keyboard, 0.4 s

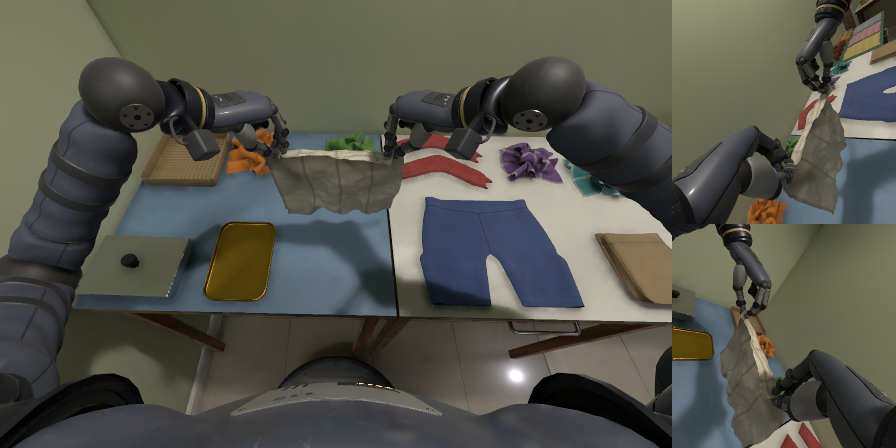R 102 335 370, -18 97 18, -68 -25 69, 0, tips 14 41 125, 24 50 126, 5 50 126, -10 43 56, -22 42 51. L -109 335 370, 18 97 18, -68 26 -68, 0, tips 16 -44 122, 23 -58 125, 5 -53 124, -10 -43 55, -22 -42 51. Base. Head 0 57. Camera 615, 0 84 54, 100 0 0

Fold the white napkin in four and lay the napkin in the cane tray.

R> f23 s25 L> f22 s25
